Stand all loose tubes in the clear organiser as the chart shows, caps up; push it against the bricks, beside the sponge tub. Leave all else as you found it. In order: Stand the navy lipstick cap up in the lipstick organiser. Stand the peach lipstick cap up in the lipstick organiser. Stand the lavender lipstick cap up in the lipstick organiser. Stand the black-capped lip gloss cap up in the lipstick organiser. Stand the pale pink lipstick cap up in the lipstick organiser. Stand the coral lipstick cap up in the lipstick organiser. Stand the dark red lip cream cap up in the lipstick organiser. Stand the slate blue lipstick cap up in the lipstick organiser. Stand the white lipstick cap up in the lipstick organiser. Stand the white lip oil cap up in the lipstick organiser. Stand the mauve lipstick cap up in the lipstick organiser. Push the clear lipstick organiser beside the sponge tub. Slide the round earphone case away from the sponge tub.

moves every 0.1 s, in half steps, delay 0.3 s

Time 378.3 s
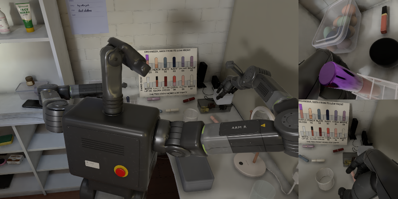C535 R574640467452587513526500597020t515522624i515571625m506544574r490540566l479539560e589597359 L431707529500600500565500424021t515478625i515428625m506457574r490460566l479461559e372652485

L496498498t500497500i500503500
Lt500495500i500505500
Lt500495500i500505500
Lt500495500i500505500
Lt500495500i500505500
Lt500495500i500506500
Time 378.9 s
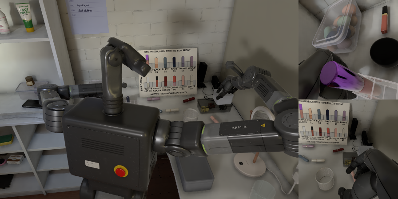C535 R574640467452587513526500597020t515522624i515571625m506544574r490540566l479539560e589597359 L430707529500600500565500424015t515474625i515432626m506457574r490460566l479461559e372652485

Lt500496500i500506500
Lt500495500i501506500
Lt500499499i500502499r500500499
Lm500500499l500500499
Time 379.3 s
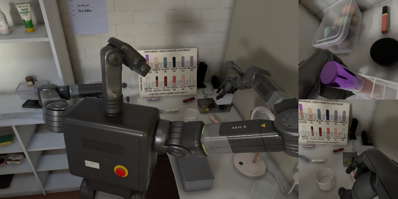C535 R574640467452587513526500597020t515522624i515571625m506544574r490540566l479539560e589597359 L430707529500600500565500424008t515469625i515436626m506456574r490460566l479461559e372652485

L498498499r500500498
L498488499m500500498
L495476497e496484503
L492464494495500504500
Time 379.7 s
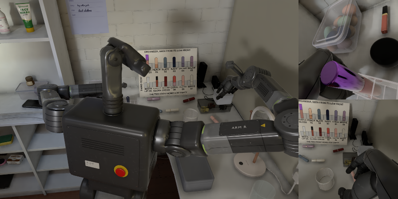C535 R574640467452587513526500597020t515522624i515571625m506544574r490540566l479539560e589597359 L430707529500600500565500424008t515470624i515437625m506456574r490460565l479461559e372652485

L489460492489500512500
L486456488484500519500e515468515
L481458484481500524500e518456518
L475464478478500525500e516450517
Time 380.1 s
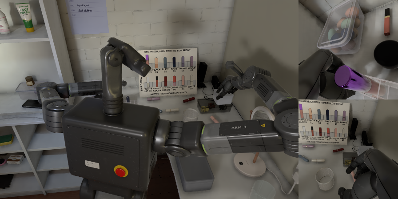C535 R574640467452587513526500597020t515522624i515571625m506544574r490540566l479539560e589597359 L429702528498600498565500424008t515470624i515437625m506456572r490460565l479461558e372649485

L472472476478500525500e515454515
L471478478482500522500e512454511
L473484479485500519500e509454509
L478492482488500514500e506462505
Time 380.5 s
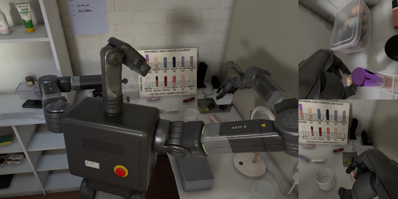C535 R574640467452587513526500597020t515522624i515571625m506544574r490540566l479539560e589597359 L424694524481597483565500424008t515470624i515437625m506456572r490460565l479461558e375640489

L482496486491500509500e499474502
L489496492
hold
L498498499499500502500
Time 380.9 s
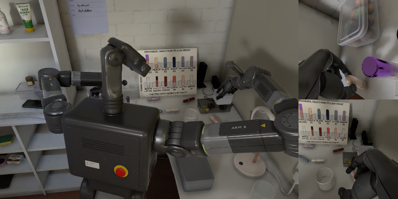C535 R574640467452587513526500597020t515522624i515571625m506544574r490540566l479539560e589597359 L420692520472593476565500424008t515470624i515438625m506456572r490460565l479461558e376634490

hold
hold
hold
Li500501500
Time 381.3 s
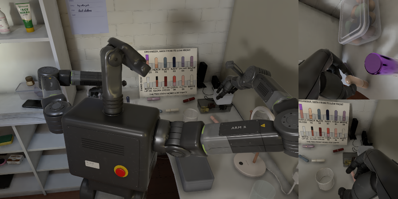C535 R574640467452587513526500597020t515522624i515571625m506544574r490540566l479539560e589597359 L419692519470592474565500424007t515469624i515438625m506456572r490460565l479461558e376632490

hold
hold
hold
L498494499t501495499i501505499m500500499r500500499l500500499
L501478498t501492498i501508497m500500497r500500497l500500497e500480500
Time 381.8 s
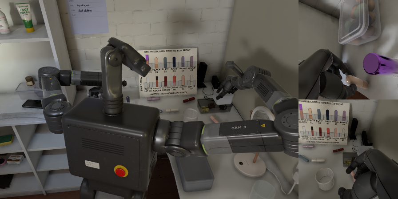C535 R574640467452587513526500597020t515522624i515571625m506544574r490540566l479539560e589597359 L419692519470592474565500424007t515469624i515438625m506456572r490460565l479461558e376632490

L504456500501504498500t501491498l501499497e504458500
L513438500505514496500i501508498m500500497r500500497e497440496
L520430501506526492500i501507498m500500497r500500497l501499498e494426490
L523430503507534490500m500500497l500500498e490420484
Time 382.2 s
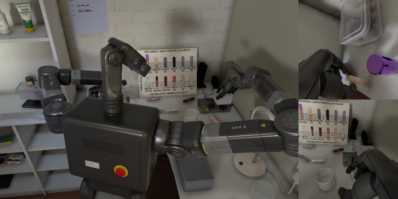C535 R574640467452587513526500597020t515522624i515571625m506544574r490540566l479539560e589597359 L419690520470592474565500424007t515469624i515439625m506456571r490460563l479461557e376631490

L523432503507538490500m500500497r500500497l500500498e484424478
L524440501506538489500e480448478
L523446503506538488500m500500497r500499498l500499498e474470477
L525446504505536487500e471480478
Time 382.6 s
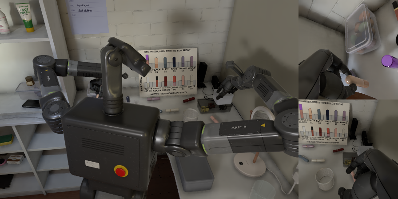C535 R574640467452587513526500597020t515522624i515571625m506544574r490540566l479539560e589597359 L424677521471594484551501414006t515469624i515439625m506456567r490460560l479460554e375617488

L525450504505538487500e471486478
L527452505504538488500t500492498m500499498r499499499l500499499
L530454507503538486500
L534454509503536486500
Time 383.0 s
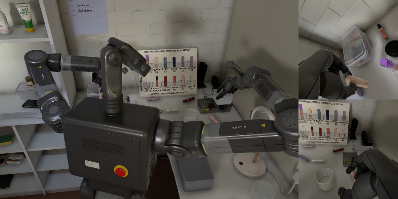C535 R574640467452587513526500597020t515522624i515571625m506544574r490540566l479539560e589597359 L429667522476597494527501404007t515469624i515439625m506456564r491459557l479459552e371609484

L537460508500536487500r500499499
L544464511500538487500
L550472512500538487500
L552488513500534487500
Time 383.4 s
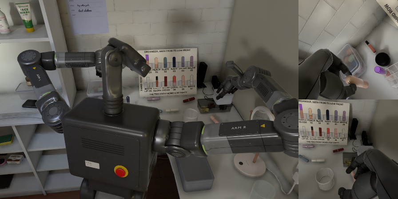C535 R574640467452587513526500597020t515522624i515571625m506544574r490540566l479539560e589597359 L437657524484599502499502400007t515469624i515439625m506455562r490458557l478458551e366608480

L552502513499530488500
L542516511499520493500
L529520509500512496500
L514516503
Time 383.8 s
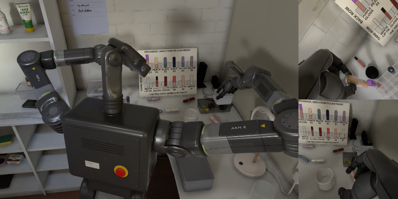C535 R574640467452587513526500597020t515522624i515571625m506544574r490540566l479539560e589597359 L447654527493600504476502403007t515469624i515439625m506455562r490458556l478458551e367609481

hold
hold
hold
L498498499
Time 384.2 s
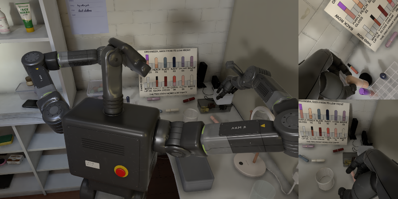C535 R574640467452587513526500597020t515522624i515571625m506544574r490540566l479539560e589597359 L452657528495600504471503404007t515469624i515439625m506455562r490458556l478458551e369611483

L500500500
L501512498498500504500
L503528499499500506500
L501548498
L501560498501500503500
L499560497
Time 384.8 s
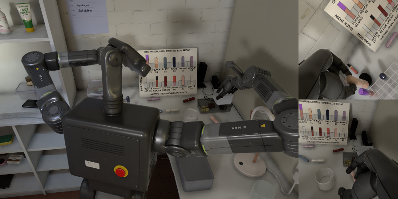C535 R574640467452587513526500597020t515522624i515571625m506544574r490540566l479539560e589597359 L452659528494600504471502404007t515469624i515439625m506455562r490458556l478458551e370611484

L499554497
L498546499
L496542498e501514503
L498544499
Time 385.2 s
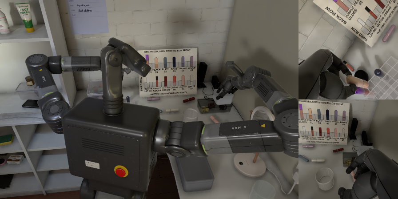C535 R574640467452587513526500597020t515522624i515571625m506544574r490540566l479539560e589597359 L452669528492600504471501404007t515469624i515439625m506455562r490458556l478458551e371615486

L498546499
L498544499
L497530501t501494499i501506499r500499500
L498514499t500498500i500502500
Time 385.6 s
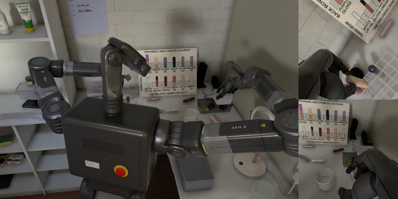C535 R574640467452587513526500597020t515522624i515571625m506544574r490540566l479539560e589597359 L452678528492600504471502404007t515469624i515439625m506455562r490458556l478458551e371619486

Lt500501500i500499500r500501500
Lt500501500r500501500
Lt500502499i500498499
Lt500502500i500498500
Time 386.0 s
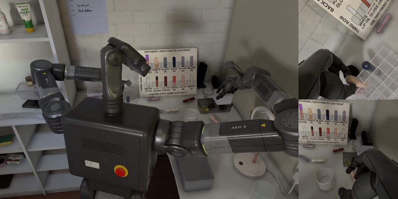C535 R574640467452587513526500597020t515522624i515571625m506544574r490540566l479539560e589597359 L452685528492600504471501404008t515469624i515438626m506455562r490457556l478458551e372622487

Lt500503500i500497500
Li500497500m500501503r500501502l500501502
Lm500501504r500501504l501502503
Lm500501506l501502506
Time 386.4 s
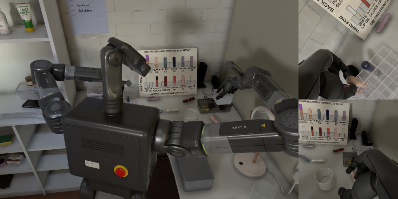C535 R574640467452587513526500597020t515522624i515571625m506544574r490540566l479539560e589597359 L452685528492600504471501404011t515471624i515436625m506455562r490458556l478458551e372622487

Li500499500m500500505r500501506l500501503
hold
Lm500500502r500500504l500500502
Lm500500502r500500502
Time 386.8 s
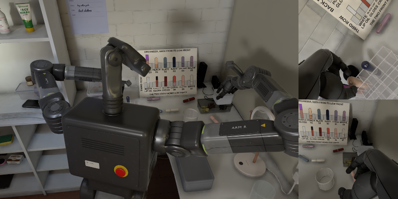C535 R574640467452587513526500597020t515522624i515571625m506544574r490540566l479539560e589597359 L452685528492600504471501404014t515473624i515433625m506456566r490459560l479460554e372622487

Lm500500502r500500502
Lm500500502l500500502
L498488499m500500502
L498470499m500500502
L493444501t501504500i500497500m500500502
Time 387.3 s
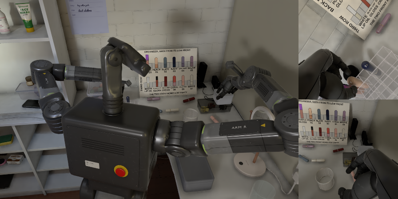C535 R574640467452587513526500597020t515522624i515571625m506544574r490540566l479539560e589597359 L452685528492600504471501404014t515473624i515432625m507456571r490460565l478460558e372622487

L482422500500502500500e486462484
L461418498501508503500t500504500m500500501
L429430497500512504500
L404460498500516504500
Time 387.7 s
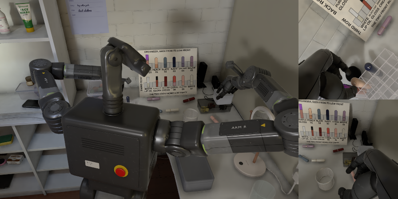C535 R574640467452587513526500597020t515522624i515571625m506544574r490540566l479539560e589597359 L451678528492600504471502404016t515475624i515431625m507456573r490460566l478460559e370618485

L390490499502518505500
L388518498502518505500
L389538496502520505500
L393548498502520505500
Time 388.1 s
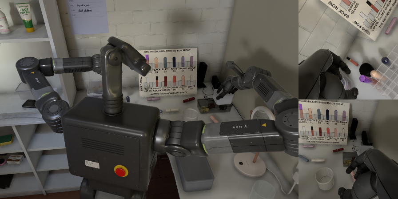C535 R574640467452587513526500597020t515522624i515571625m506544574r490540566l479539560e589597359 L440667528490599505464501407020t515478624i515429625m507456574r490460566l478460559e360616478

L397556498502520505500
L400560497502518505500
L404566498503518506500
L409566498503518506500
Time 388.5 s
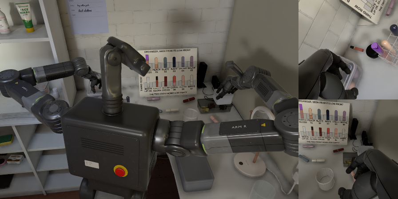C535 R574640467452587513526500597020t515522624i515571625m506544574r490540566l479539560e589597359 L419672527487599508452501412020t515478624i515429625m507456574r490460566l478460559e345624462

L415566499502516505500
L428558499501510503500
L448548500
L470530500502502501500
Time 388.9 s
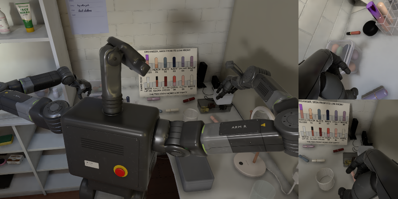C535 R574640467452587513526500597020t515522624i515571625m506544574r490540566l479539560e589597359 L398687527484598512440500420020t515478624i515429625m507456574r490460566l478460559e336630445

L487514500
hold
hold
hold
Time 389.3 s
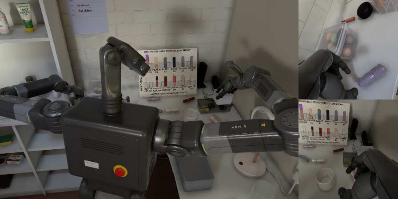C535 R574640467452587513526500597020t515522624i515571625m506544574r490540566l479539560e589596359 L389695527484598513438500422020t515478624i515429625m507456574r490460566l478460559e334631442

hold
hold
L502500501
hold
L502500501
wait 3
L502512501
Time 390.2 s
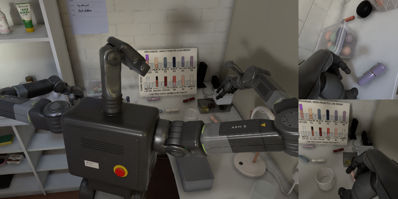C535 R574640467452587513526500597020t515522624i515571625m506544574r490540566l479539560e589596359 L388695527484598513437500422020t515478624i515429625m507456574r490460566l478460559e334631442

L503528499
L503542499498502499500
L500546500
L499540502
L500528500
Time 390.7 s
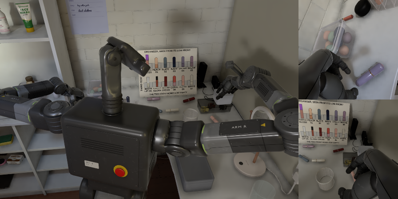C535 R574640467452587513526500597020t515522624i515571625m506544574r490540566l479539560e589596359 L389700527484598513437500422020t515478624i515429625m507456574r490460566l478460559e335631443

L501516498
L500510500
hold
hold
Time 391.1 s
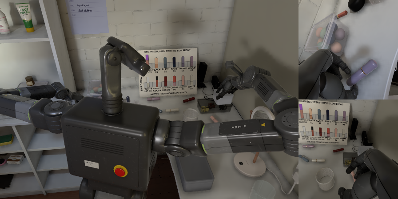C535 R574640467452587513526500597020t515522624i515571625m506544574r490540566l479539560e589596359 L389707527484598513437500423020t515478624i515429625m507456574r490460566l478460559e336632445

hold
L498500499t500499500i499499501
L498500499502498501500t500496500i499500501
Lt500494500i499503500
L497500501i500506500
Lt500496500i500506500
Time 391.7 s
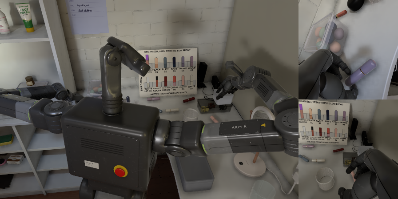C535 R574640467452587513526500597020t515522624i515571625m506544574r490540566l479539560e589596359 L389707527484598513437500423020t515478624i515430625m507456574r490460566l478460559e336632445

Lt500496500i500506500
Lt500496500i501506500
Lt500496500i501507500
Lt500496500i501507500
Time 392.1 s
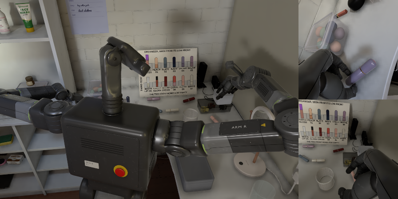C535 R574640467452587513526500597020t515522624i515571625m506544574r490540566l479539560e589596359 L389707527484598514437500422012t515472624i515434626m507456574r490460566l478460559e336632445

Lt500500499i500504499
Lm500500499r500500499
L498500499t500500499l501500499
L501490498i500502499
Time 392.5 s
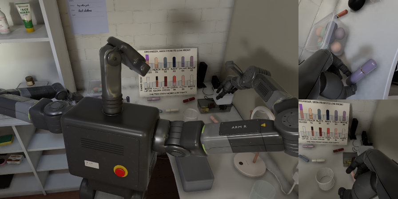C535 R574640467452587513526500597020t515522624i515571625m506544574r490540566l479539560e589596359 L389707527484598514437501422008t515469625i515437627m507456574r490460566l478460559e336632445

L505478496
L511462492497502496500
L515452488494502495500r500499499
L523448482491500491500
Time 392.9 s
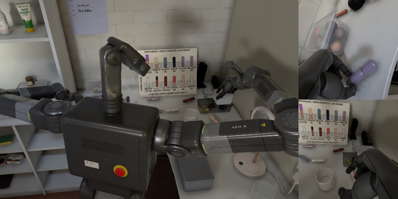C535 R574640467452587513526500597020t515522624i515571625m506544574r490540566l479539560e589596359 L389706527484598513437500422008t515471624i515439626m507456573r490460565l479460558e335632444

L530452477490500488500
L535462471490500488500
L538472470490500488500
L532484474493500492500
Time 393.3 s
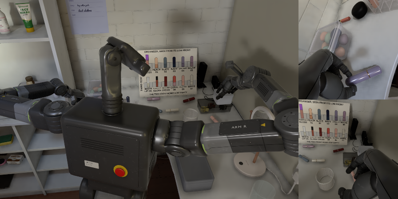C535 R574640467452587513526500597020t515522624i515571625m506544574r490540566l479539560e589596359 L391698524487599510437500422008t515471624i515439626m507456573r490459564l479460558e335631442

L524490481494500495500
L513496489
Lt501498500m500500499
hold
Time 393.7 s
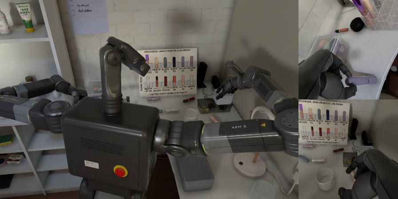C535 R574640467452587513526500597020t515522624i515571625m506544574r490540566l479539560e589596359 L399692519495600505437500422008t515471624i515439626m507456573r490459564l479460558e334631441

hold
hold
hold
hold
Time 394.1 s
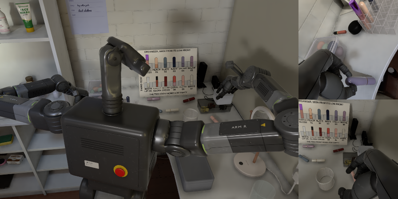C535 R574640467452587513526500597020t515522624i515571625m506544574r490540566l479539560e589596359 L400692517495600503437500422008t515470624i515439625m507456572r490459564l479460558e334631441

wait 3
Lt500496499i500502499
L502496501t500495499i500503499m500500498r500500499l500500498
L508480502m500500497r500500498
L521462504r500500497l500500498
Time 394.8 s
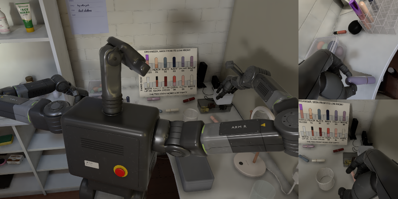C535 R574640467452587513526500597020t515522624i515571625m506544574r490540566l479539560e589596359 L400692517495600503437499422008t516470624i515439625m507456572r490459564l479460558e334631441

L545442505504502502500m500500498l500500498
L571430507508502506500
L584422508511504510500
L588418509511504513500
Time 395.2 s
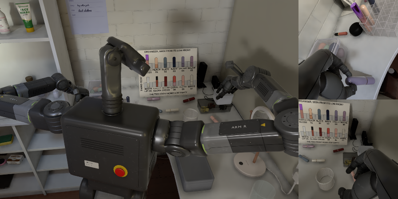C535 R574640467452587513526500597020t515522624i515571625m506544574r490540566l479539560e589596359 L402689517495600503437499422007t515470624i515439625m507456570r490459562l479460556e335631442

L588416509511506513500e547464583
L588418509513506514500
L590420509513506514500
L593424508515506515500
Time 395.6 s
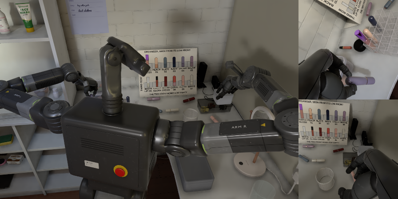C535 R574640467452587513526500597020t515522624i515571625m506544574r490540566l479539560e589597359 L418673520489599510435501424007t515470624i515439625m507456569r491459561l479460555e342626458

L596430510516506513500
L601440510516506513500
L607458511514506512500e602452569
L611480513514506512500e609458563
